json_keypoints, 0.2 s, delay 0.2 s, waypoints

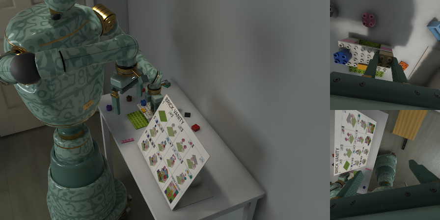R 465 -102 512, 0 0 -100, 0 -100 0, 110. L 255 340 74, 0 0 -100, 88 -47 0, 30. Base. Camera 1122 -869 1302, -43 64 -63, 83 56 2
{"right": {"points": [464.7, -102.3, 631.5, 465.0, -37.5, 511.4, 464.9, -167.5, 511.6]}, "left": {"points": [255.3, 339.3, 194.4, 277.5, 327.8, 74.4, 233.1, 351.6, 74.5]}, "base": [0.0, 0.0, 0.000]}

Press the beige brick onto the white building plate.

{"right": {"points": [465.0, -102.4, 631.6, 464.9, -37.4, 511.6, 464.9, -167.4, 511.6]}, "left": {"points": [254.5, 338.6, 189.0, 264.5, 335.1, 69.1, 246.5, 344.5, 69.0]}, "base": [0.0, 0.2, 0.000]}
